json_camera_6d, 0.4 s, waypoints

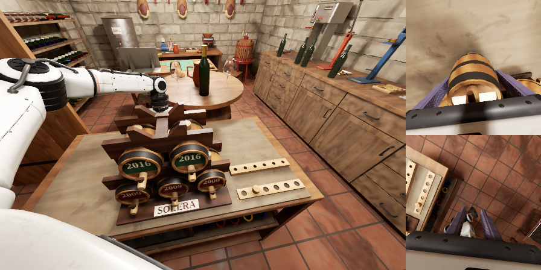R 452 199 203, 0 74 67, 50 58 -64, 42. L -167 39 631, 3 88 47, 99 -8 9, 128. Base. Head 20 42. Camera 554, 0 -74 -67
{"right": {"position": [0.452, 0.199, 0.203], "rotation": [0.866, -0.337, 0.370, 0.500, 0.578, -0.644], "gripper": 0.042}, "left": {"position": [-0.167, 0.039, 0.631], "rotation": [-0.119, -0.465, 0.877, 0.993, -0.081, 0.091], "gripper": 0.128}, "base": [0.000, 0.000, 0.000], "head": [0.349, 0.734]}

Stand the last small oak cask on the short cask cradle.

{"right": {"position": [0.452, 0.200, 0.203], "rotation": [0.866, -0.337, 0.370, 0.500, 0.578, -0.644], "gripper": 0.042}, "left": {"position": [-0.167, 0.039, 0.631], "rotation": [-0.118, -0.465, 0.877, 0.993, -0.081, 0.091], "gripper": 0.089}, "base": [0.000, 0.000, 0.000], "head": [0.349, 0.734]}
